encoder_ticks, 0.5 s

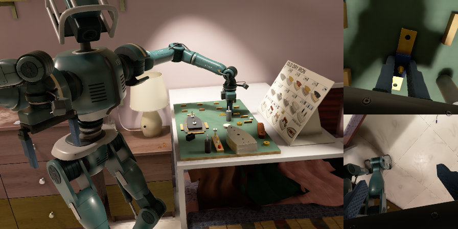R joints 10 107 11 123 -65 97 -145, 307 -370 275, 0 0 -100, 0 -100 0, 110. L joints 80 90 -100 83 -88 71 25, 344 595 28, 0 0 -100, 53 -85 0, 20. Torso joints 386. Base. Camera 901 -714 603, -53 76 -38, 83 56 -6
2158,3262,2169,3450,1311,3156,398,110,2958,3077,915,2997,1050,2852,2332,20,386,0,0,2048

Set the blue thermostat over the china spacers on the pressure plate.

2158,3262,2169,3450,1311,3156,398,110,2991,3113,973,3051,1032,2943,2230,11,386,0,0,2048
